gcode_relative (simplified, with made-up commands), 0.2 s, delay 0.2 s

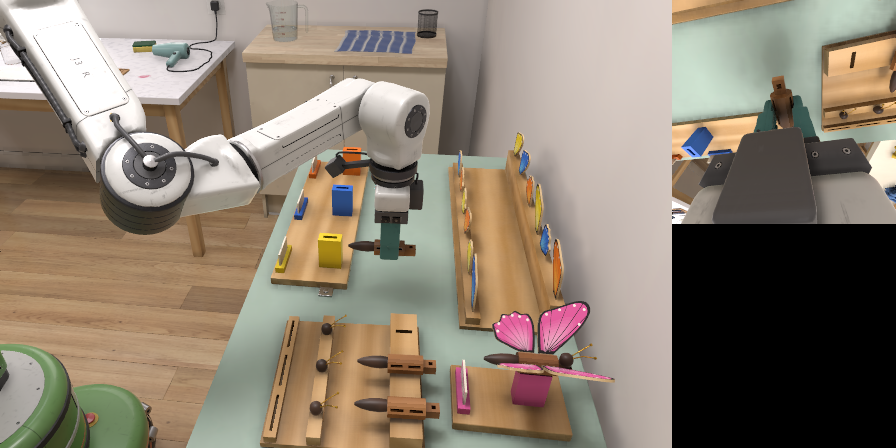R 823 -43 107, 0 0 -100, -7 -100 0, 26. Base. Camera 759 -765 638, -2 83 -56, 100 2 -2

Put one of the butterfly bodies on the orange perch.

G91 G1 X-6.4 Y46.9 Z3.4 A0.0 B0.0 C0.0 S0.0
